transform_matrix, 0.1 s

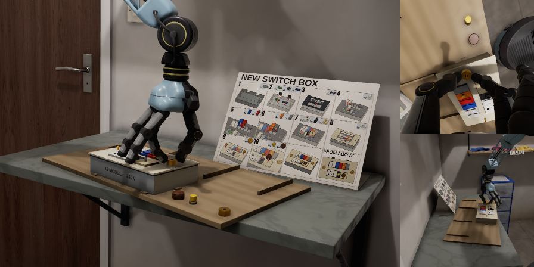R 590 -388 95, -1 2 -100, -82 58 2, 20, tips 0 -24 176, 30 110 168, 0 19 177, -30 110 168. Camera -355 -970 374, 86 46 -20, 48 -88 4
matrix: -0.578 -0.816 -0.014 0.590 -0.816 0.578 0.019 -0.388 -0.008 0.022 -1.000 0.095; gripper: 0.020; thumb: 0.000 -0.024 0.176; index: 0.030 0.110 0.168; middle: 0.000 0.019 0.177; ring: -0.030 0.110 0.168

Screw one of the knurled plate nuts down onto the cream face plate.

matrix: -0.181 -0.983 -0.022 0.589 -0.983 0.181 0.012 -0.389 -0.008 0.024 -1.000 0.094; gripper: 0.029; thumb: 0.000 -0.029 0.176; index: 0.030 0.113 0.166; middle: 0.000 0.025 0.177; ring: -0.030 0.113 0.166
